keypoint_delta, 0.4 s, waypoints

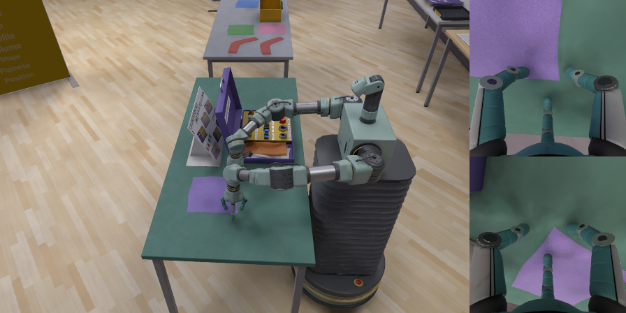R -44 1336 1379, -3 100 5, -4 5 -100, 68, tips 0 -42 147, 37 21 147, -36 21 147. L -53 1336 1133, -3 100 -5, 88 6 46, 68, tips 0 42 147, 36 -21 146, -36 -21 147. Base. Camera 1354, -2 66 75, 100 4 0

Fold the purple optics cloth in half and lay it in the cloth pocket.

R500504501500499504500500495t500500500i500500500m500500500 L499504500t500500500i500500500m500500500 B500500500
